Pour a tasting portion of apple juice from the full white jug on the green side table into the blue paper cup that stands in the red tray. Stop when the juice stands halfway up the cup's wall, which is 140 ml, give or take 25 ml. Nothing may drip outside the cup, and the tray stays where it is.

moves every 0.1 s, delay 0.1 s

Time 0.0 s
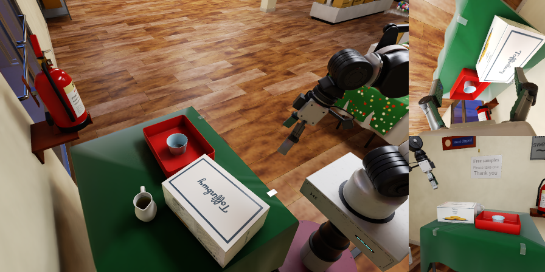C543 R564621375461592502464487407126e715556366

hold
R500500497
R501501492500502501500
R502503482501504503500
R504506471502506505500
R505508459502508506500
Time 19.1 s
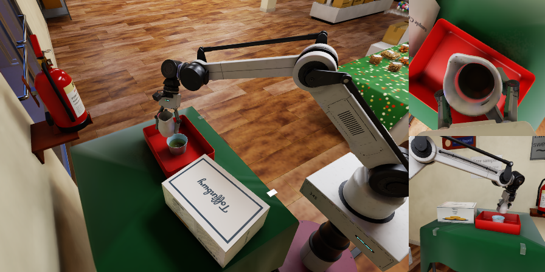C543 R462663430486589457405499530073e584579404

R478498435499496500500
R478499436500496500500
R478499435500496500500
R479499435500495501500
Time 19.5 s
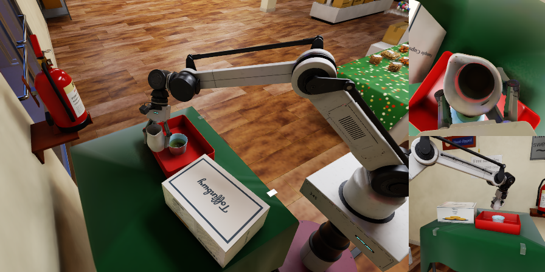C543 R455663408488588455403500525073e580580396

R481499435500495501500
R483499435500496500500
R486499434499496500500
R490500433499496500500
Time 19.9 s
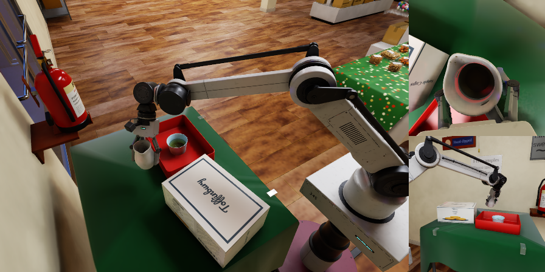C543 R448663386490589454402500520073e576582387

R496505436499496500500
R501513442500497500500
R509527451500497500500
R515538460
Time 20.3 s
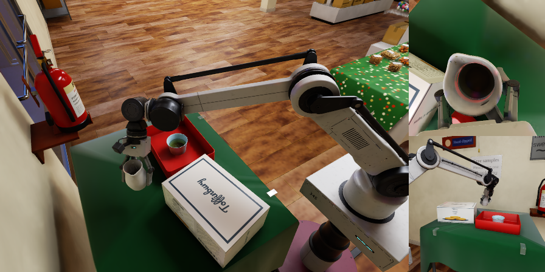C543 R446665364493588454401500516073e574582379

R518544469
R516542478500499500500
R511536486
R507528493
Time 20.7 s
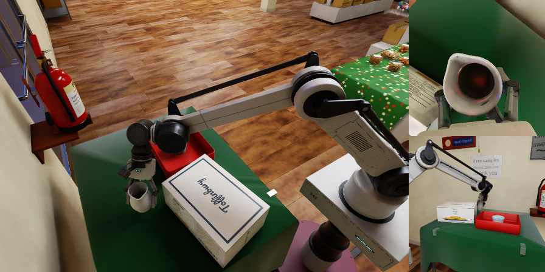C543 R451679352493588453401500514073e574582374

R504520498
R502513500
R501507500
hold
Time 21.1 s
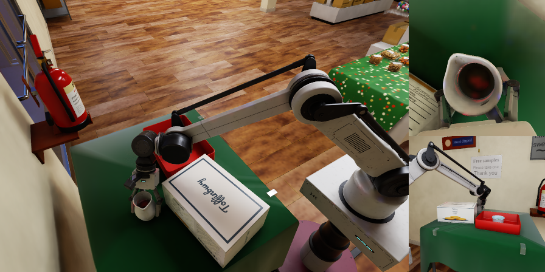C543 R453687350494588453401500513073e573584373

R500500500
hold
hold
R500501500500500500515
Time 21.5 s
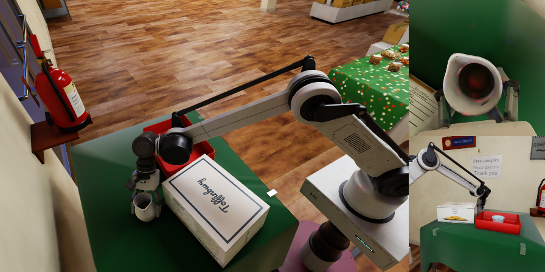C543 R453688350494588453401500513073e572584373

hold
hold
hold
R500497500
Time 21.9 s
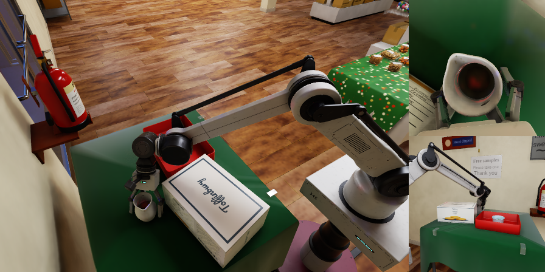C543 R453688350494588453401500513088e572584373

R500493500
R500483500
R500472500
R500459500
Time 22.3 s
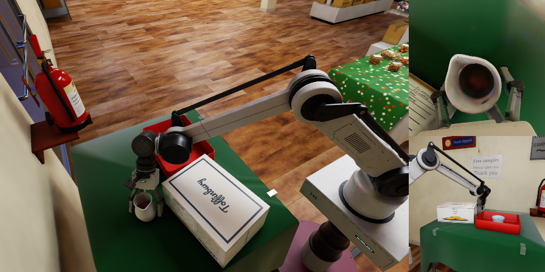C543 R453686350494588453401500513088e573583373

R500448500
R500441500
R500437500
R500440500
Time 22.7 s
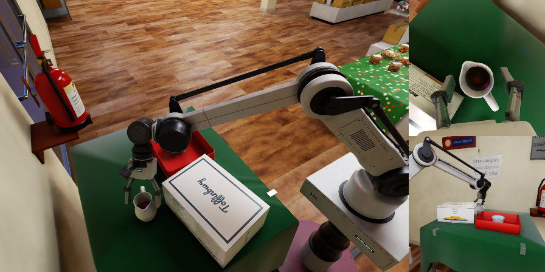C543 R453670350494588454401500513088e578578373

R501446500
R500458500
R500470499
R500482499
